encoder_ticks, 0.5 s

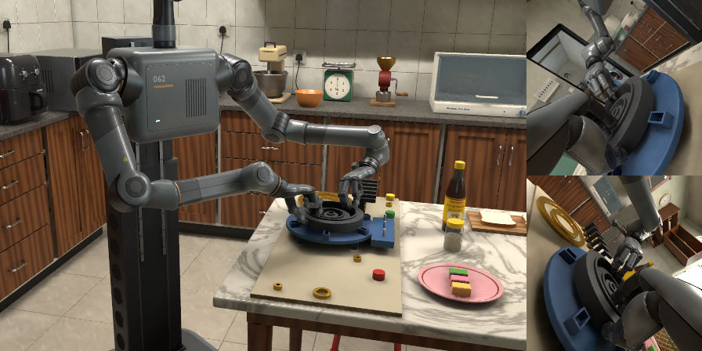R joints 30 7 -78 93 4 -34 10, 373 277 90, 33 30 -89, 5 94 34, 20, tips 17 29 123, 25 63 124, 6 66 125, -14 43 56. L joints -11 44 24 86 105 -100 -111, 379 451 88, 29 -35 -89, 4 93 -35, 20, tips 17 -28 123, 25 -63 125, 6 -65 125, -14 -43 56. Torso joints 700. Base. Camera 1419 -828 681, -72 63 -29, 66 75 2
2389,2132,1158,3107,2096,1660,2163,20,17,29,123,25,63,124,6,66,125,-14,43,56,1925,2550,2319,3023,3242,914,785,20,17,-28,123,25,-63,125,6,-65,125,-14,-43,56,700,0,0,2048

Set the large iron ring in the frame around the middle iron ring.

2375,2127,1156,3084,2081,1684,2162,5,22,63,108,24,46,118,6,48,116,-13,43,56,1932,2544,2311,3001,3234,916,761,5,23,-62,108,23,-43,117,6,-48,117,-13,-43,56,700,0,0,2048
